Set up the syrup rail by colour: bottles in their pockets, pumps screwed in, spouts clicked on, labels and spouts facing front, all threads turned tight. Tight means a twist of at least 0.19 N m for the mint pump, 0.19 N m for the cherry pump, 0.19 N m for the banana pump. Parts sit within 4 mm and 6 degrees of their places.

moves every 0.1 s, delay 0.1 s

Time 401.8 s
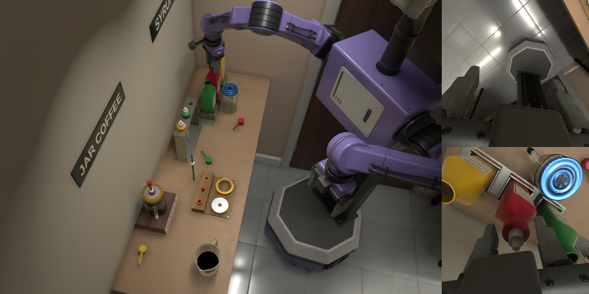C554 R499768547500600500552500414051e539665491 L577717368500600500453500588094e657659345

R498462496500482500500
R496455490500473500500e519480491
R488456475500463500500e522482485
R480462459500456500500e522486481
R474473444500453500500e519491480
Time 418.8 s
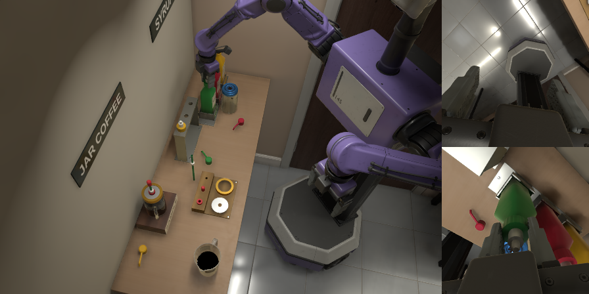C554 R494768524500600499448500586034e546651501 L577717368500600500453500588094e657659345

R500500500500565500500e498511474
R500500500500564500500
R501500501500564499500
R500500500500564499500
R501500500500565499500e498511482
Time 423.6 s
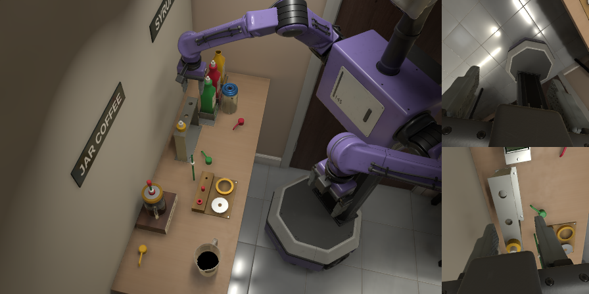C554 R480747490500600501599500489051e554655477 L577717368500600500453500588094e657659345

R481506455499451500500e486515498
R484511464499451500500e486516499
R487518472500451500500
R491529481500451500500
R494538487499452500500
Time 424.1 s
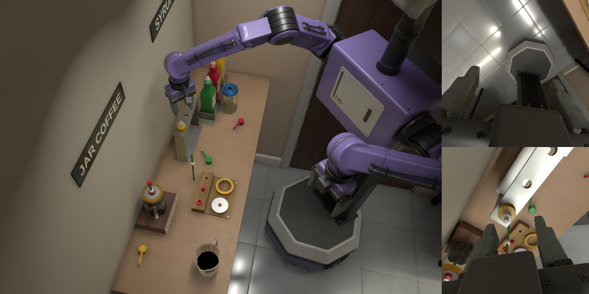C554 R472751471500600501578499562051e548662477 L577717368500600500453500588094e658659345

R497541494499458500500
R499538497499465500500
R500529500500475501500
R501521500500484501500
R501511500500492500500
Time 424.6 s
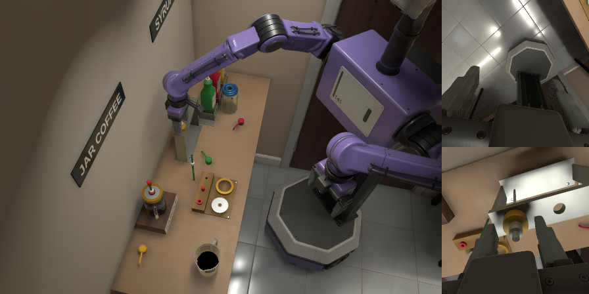C554 R470768467501600500527500596051e541670479 L577717368500600500453500588094e658659345

hold
hold
hold
R500500500500500501460
R500500500500500501460
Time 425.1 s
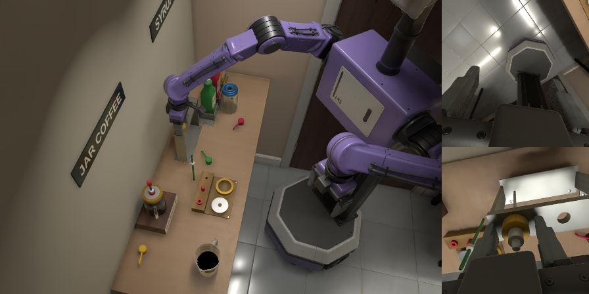C554 R470771467501600500520500598051e540671479 L577717368500600500453500588094e657659345

R500500500500500500460
R500499500500500500490
R500500501500500500490
R500500501500500500490
hold
hold
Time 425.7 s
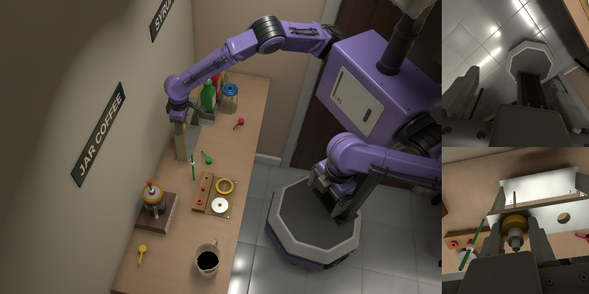C554 R470771467500600500520500598035e540671479 L577717368500600500453500588094e657659345

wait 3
R501488500
R501474500500499500500
R500455499500497500500
R500443500500495500500e515475504
R500432500500493500500
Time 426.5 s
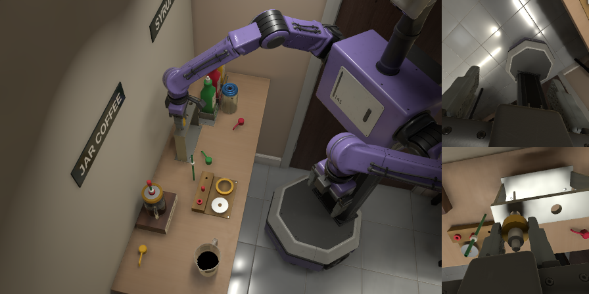C554 R470760467500600500518500598035e543667480 L577717368500600500453500588094e657659345

R501427500500491500500
R501425500500490499500
R501426504500489499500
R501430514500489499500
R503437528500489500500
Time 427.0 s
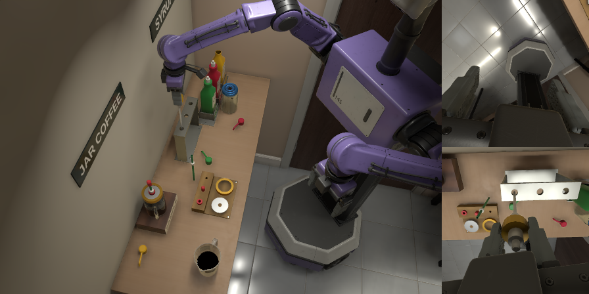C554 R471727468500600500503500600035e550654485 L577717368500600500453500588094e657659345

R505449545500489500500
R507461559500489500500e513479529
R509473568501489500500
R511481572501489500500
R513488573501489500500
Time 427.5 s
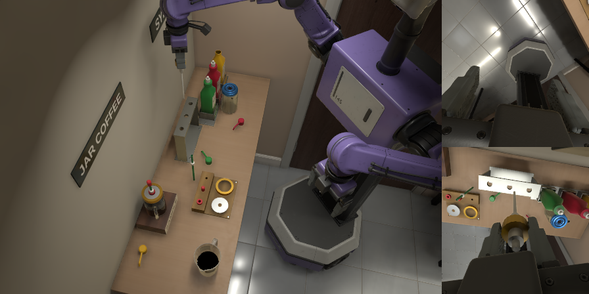C554 R473707491499600500486500599035e556644497 L577717368500600500453500588094e657659345

R516491573500489499500
R518495573500489499500
R520497573500489500500
R521500573501489500500e515493527
R523503572501489500500e511495511
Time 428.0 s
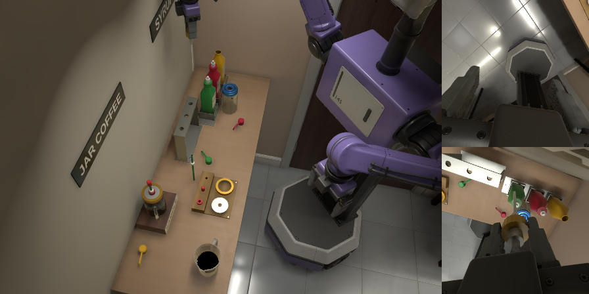C554 R481704524500600499469501595035e563638515 L577717368500600500453500588094e657659344

R526507570501489500500e506497498
R529511567501489500500e502499492
R532516564501490500500e497501490
R534521560501491500500e492503489
R533524551501492500500e489504490
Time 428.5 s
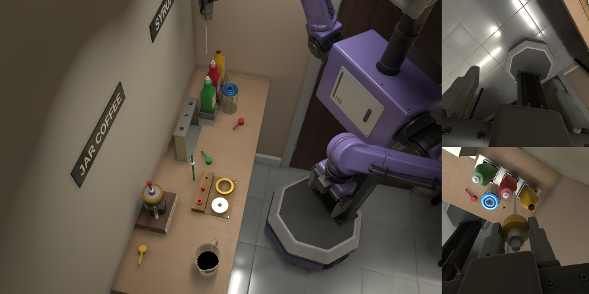C554 R493709555500600499453501588035e566637517 L577717368500600500453500588094e657659345

R529524541501493500500e488506492
R520522528501495500500e487506494
R512518517501497500500e490505497
R505511507
hold
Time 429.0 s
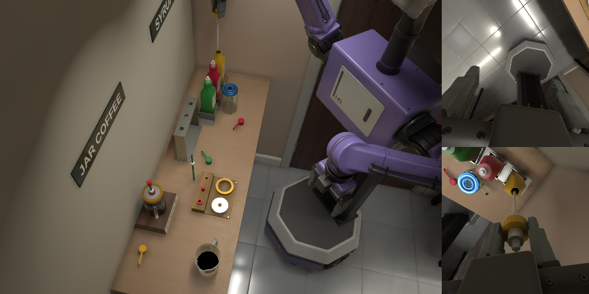C554 R504719570500600500445500584035e561639514 L577717368500600500453500588094e657659345

hold
hold
R500507501500497500500
R500518501500493500500
R500536501500488500500
R500550501500484500500
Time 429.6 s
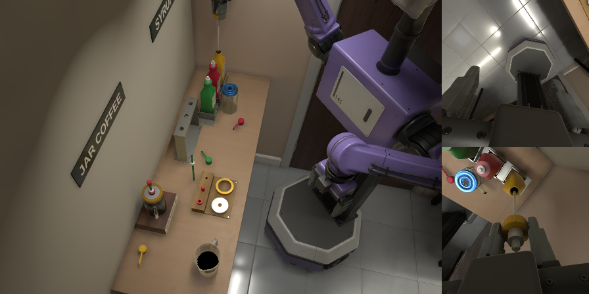C554 R504722571500600500442500582035e560640515 L577717368500600500453500588094e657659344

R500560500500482500500e483513514
R500564500500482500500e480516516
R500564500500482500500
R500560500501482500500
R501547500501485501500
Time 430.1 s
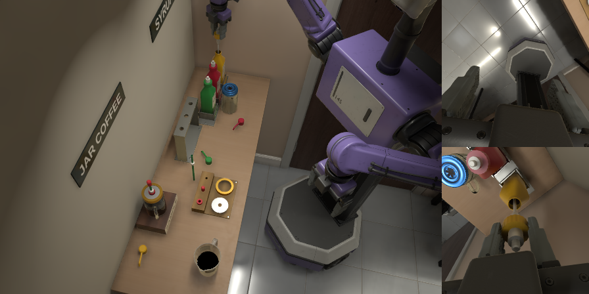C554 R504748571500600499423501564035e553646522 L577717368500600500453500588094e658659344

R501532500500489501500
R500516499500494501500
R500506499500497500500
hold
hold
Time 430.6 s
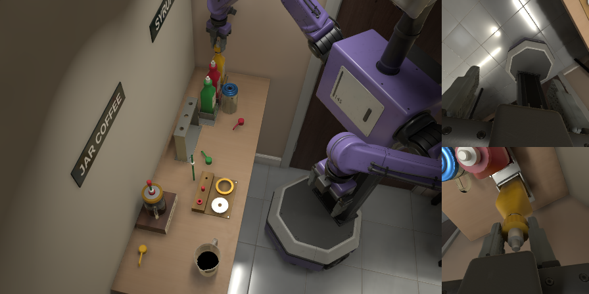C554 R504762571500600500414500550035e549651528 L577717368500600500453500588094e657659344

hold
R501503500
R501507500
R501511500
R500512500
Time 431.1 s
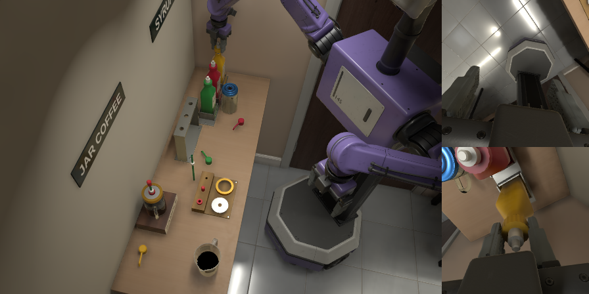C554 R504763571500600500413500550035e548651528 L577717368500600500453500588094e657659344

R500511500
R500509500
R500506500
hold
hold
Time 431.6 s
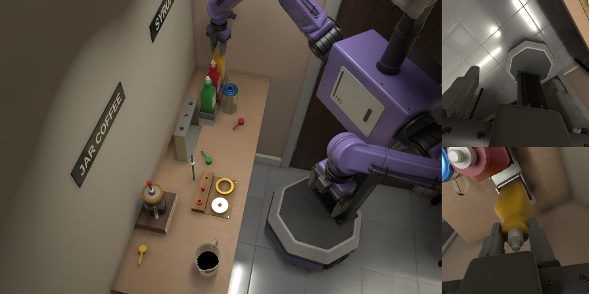C554 R504767571500600500413500550035e547653529 L577717368500600500453500588094e657659344

hold
R500503500500522500500e493504490
R500503500500544500500
R500503500500560500500
R499503500499563500500
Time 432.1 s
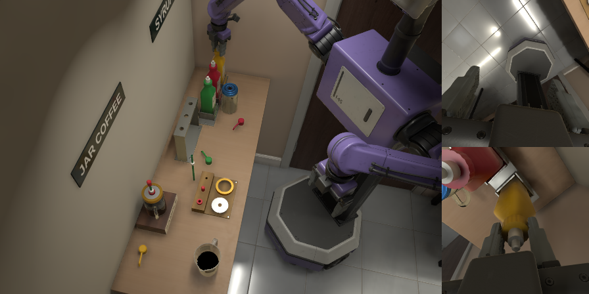C554 R504767571500600500434499575035e545654526 L577717368500600500453500588094e657659344

R499503501499564500500e487511481
R499503501499564500500
R500503501500564500500
R500503501500564500500
R500503501500564500500e490512484
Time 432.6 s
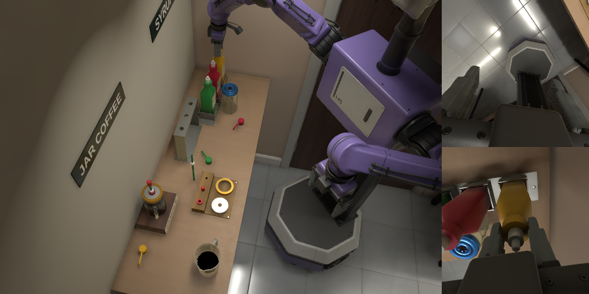C554 R504767571500600500527500596035e540658518 L577717368500600500453500588094e657659345

R500503501500564500500
R500503501500563500500
R500503501500563500500
R500503501500564500500e492512488
R500503501500564500500
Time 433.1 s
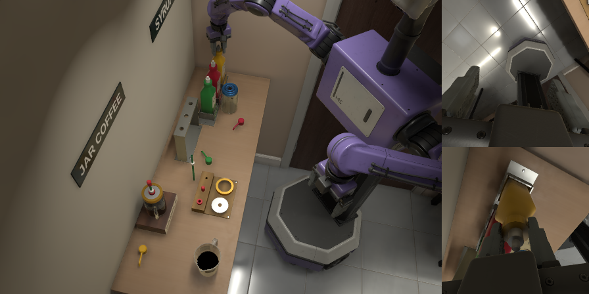C554 R504767570500600499595500531035e537662512 L577717368500600500453500588094e658659345

R500504501501564500500
R500504501501564500500
R501504502501564500500e495510491
R501503502500560500500e495510491
R501503502500542499500
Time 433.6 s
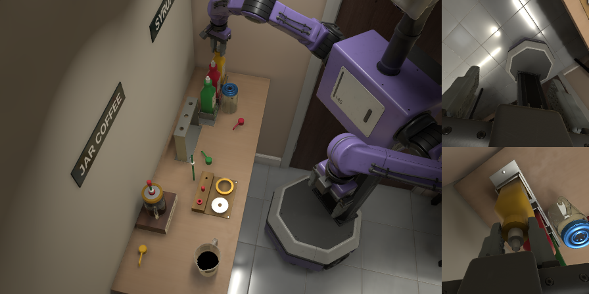C554 R504767570499600499578500437035e534666508 L577717368500600500453500588094e657659345

R500503502501521499500
R501503501
hold
hold
R500501501500500500500
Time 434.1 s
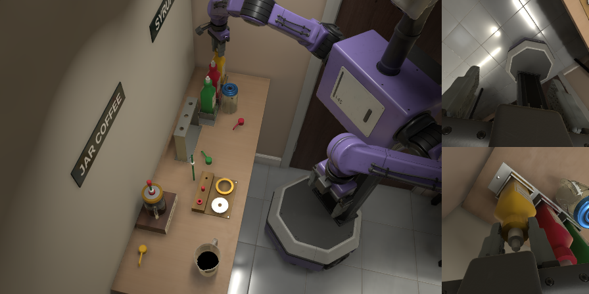C554 R504767570499600500558500419035e534667507 L577717368500600500453500588094e658659345

hold
hold
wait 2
R500500500500500500500
hold
hold
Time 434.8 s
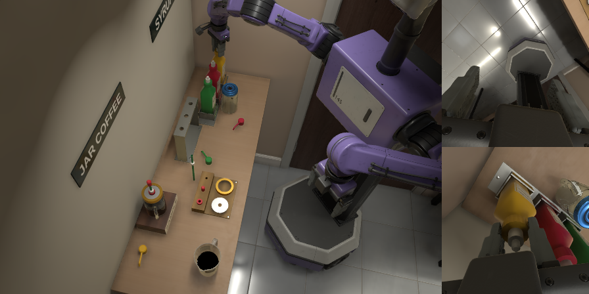C554 R504767570499600499558500419035e534667507 L577717368500600500453500588094e657659345

hold
R501501501500499500511
R501502501501495500500
R501502501501478500500
R501501500501458500500
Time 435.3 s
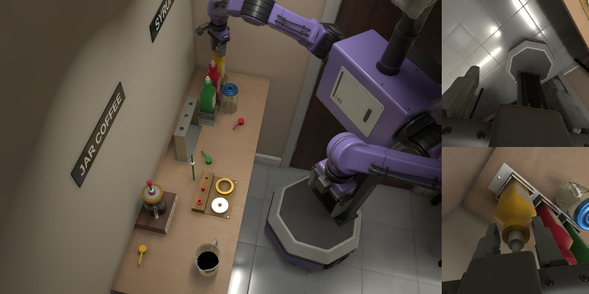C554 R504768571500600500561500421046e534667507 L577717368500600500453500588094e657659345

R500500500500445500500e503495506
R500500500500441500500
R500499500500440500500
R500499500500439500500e504492508
R500499500500439500500
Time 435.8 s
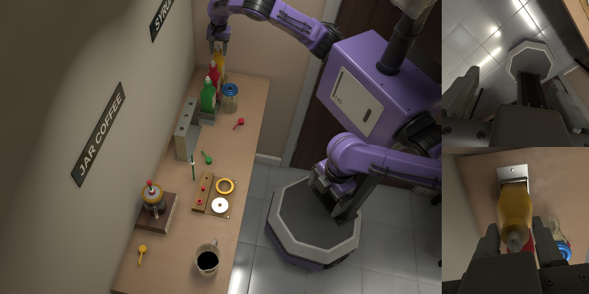C554 R504768571500600500600500495046e535665509 L577717368500600500453500588094e658660345

R500500500500440500500
R500500500500440500500e506492510
R500499500500440500500
R501499500500439500500
R501499500500440500500e507491512
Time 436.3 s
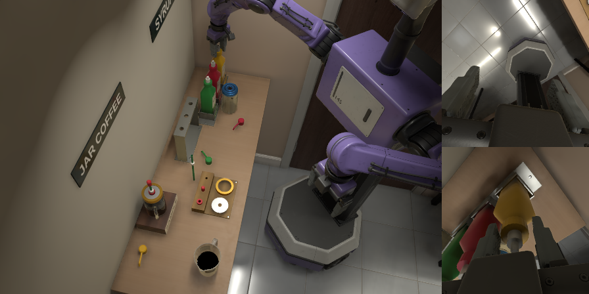C554 R504768571500600500562500579046e538661514 L577717368500600500453500588094e657659345

R500500500501440500500
R500500500501440500500
R500500500500440500500
R500499500500440500500e510491517
R500499501500440500500
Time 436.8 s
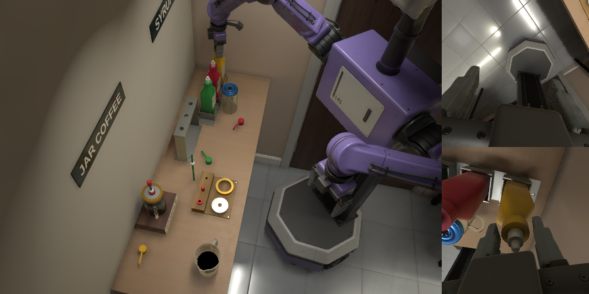C554 R504768571500600500472500596046e541657521 L577717368500600500453500588094e657659345

R500499500500442500500
R500500500500455500500
R500499500500470500484
R500500500500485500500
R500500500500493500500
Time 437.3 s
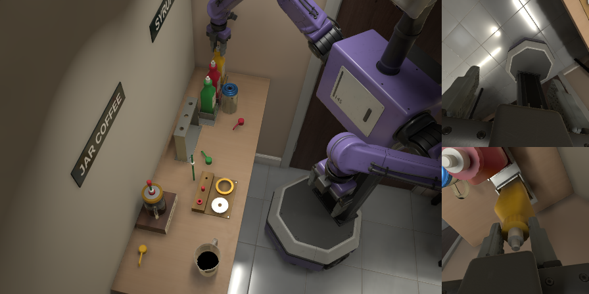C554 R504767571500600500416500554035e546654528 L577717368500600500453500588094e657659344

hold
hold
R500500499500500500493
R500500499500500500504
hold
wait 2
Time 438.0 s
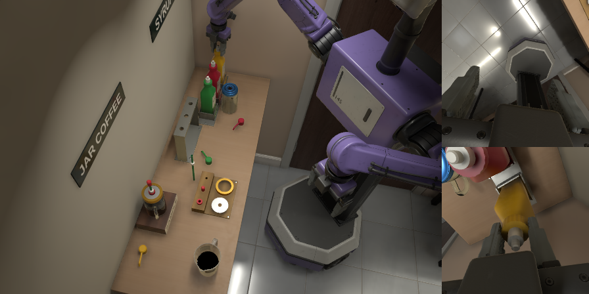C554 R504767571500600500414500551035e546653529 L577717368500600500453500588094e657659344

R501500500500522500500e494503489
R501500500500545500500
R500500500500561500500
R500500500500564500500
R500500500500564500500e488510480
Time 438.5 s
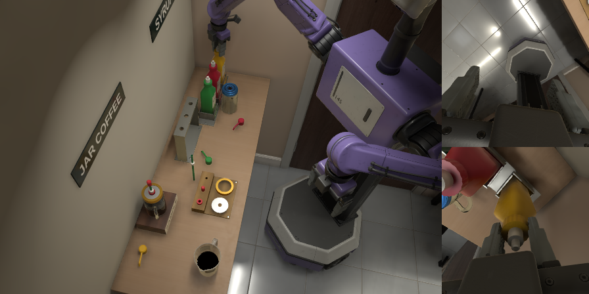C554 R504767571500600500443500582035e543655524 L577717368500600500453500588094e657659345

R500500500500564500500
R499500500500564500500
R499500500500564500500
R500500501500564500500e491511484
R500500501500564500500
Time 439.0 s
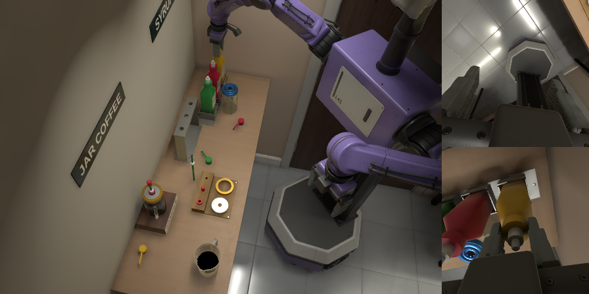C554 R504767570500600500540500592035e539659516 L577717368500600500453500588094e657659345

R500500501501564500500
R500500501501564500500
R501500501501564500500e493511488
R501500501501564500500
R501500501501564499500
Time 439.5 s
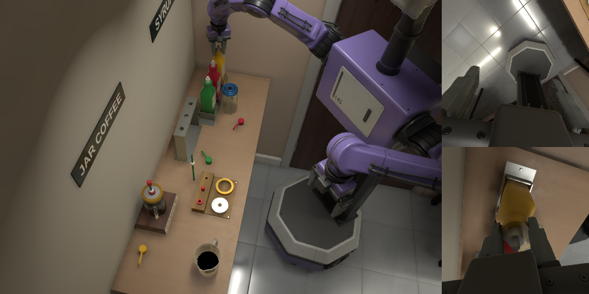C554 R504768570500600499599501515035e536663511 L577717368500600500453500588094e658659345

R501500501501564499500e495510491
R501501501500564499500
R501501501501564499500e495510491
R501501500501564499500
R501501500500564499500e496508492
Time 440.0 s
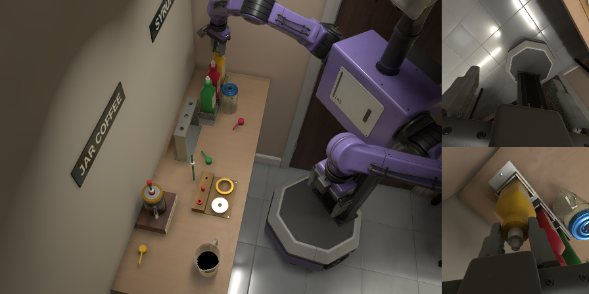C554 R503768571499600499566500424035e534667507 L577717368500600500453500588094e658659345

R501501500500564499500
R501500501500561499500
R501500500500542499500e498505496
hold
hold
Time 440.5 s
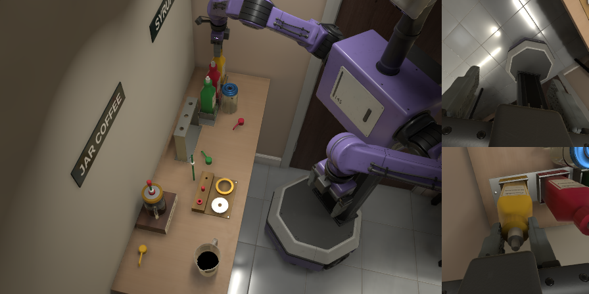C554 R503768571500600500478500402035e533670505 L577717368500600500453500588094e657659345

R502500500
R502500500500500500500
hold
hold
R501500500500499499511
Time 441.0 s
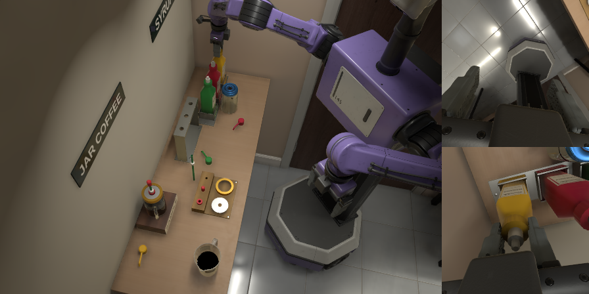C554 R504768571499600500474500403035e533670504 L577717368500600500453500588094e657659345

R501500500500495499500
R501500500500478499500
R500499500500459500500e501497503
R499499500500445500500
R499500500500441500500
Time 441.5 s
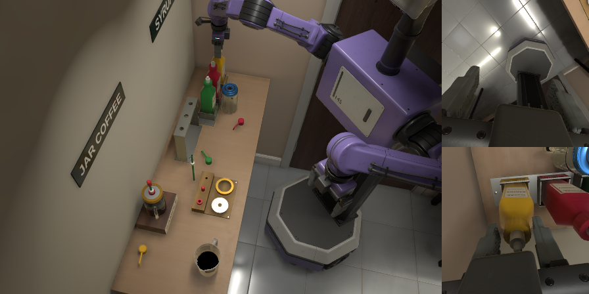C554 R504768571500600500498500400046e533669505 L577717368500600500453500588094e657659345

R500500500500441500500e502495505
R500500500500441500500
R501500500500441500500
R500500500500441500500e503494506
R500500500500441500500
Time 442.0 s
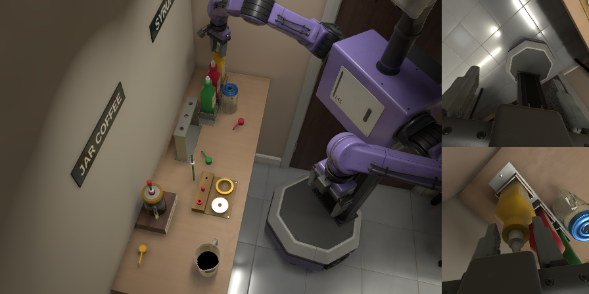C554 R504768571500600500579500438046e534667507 L577717368500600500453500588094e657659344

R500499500500440500500
R500499500500440500500e504493507
R500500500500441500500
R500500500500441500500
R500500500500441500500e506492510
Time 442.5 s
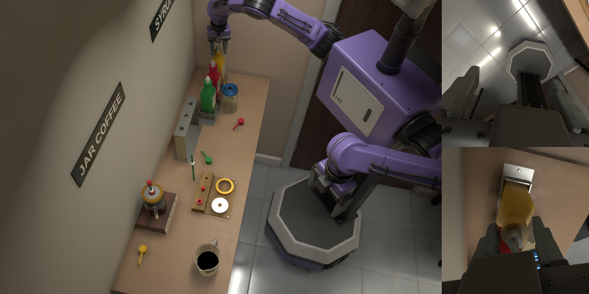C554 R504768571500600500596500527046e536664510 L577717368500600500453500588094e657659344

R500500500500441500500
R501500500500441500500
R500500500500441500500e507491512
R500499500500443500500
R500500500500456500500
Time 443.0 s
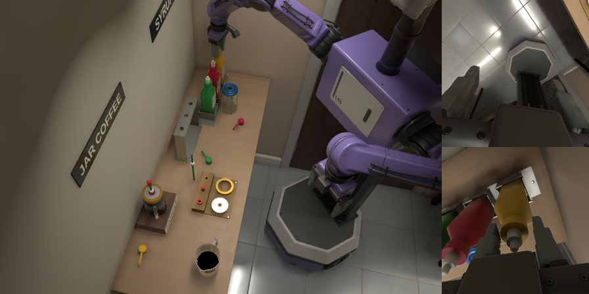C554 R504768571500600500536500593046e539659516 L577717368500600500453500588094e657659345

R500500500500471500484
R500500500500485500500
R500500500500493500500
hold
R500500500500499500493
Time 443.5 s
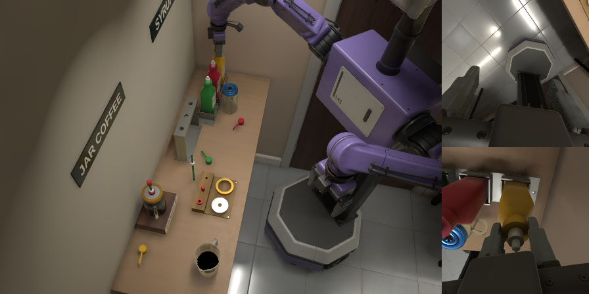C554 R504768571500600500491500600035e541658519 L577717368500600500453500588094e657659345

R500500500500500500504
hold
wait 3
R500500500500521500500e496504492
R500500500500542500500
R500500500500557500500
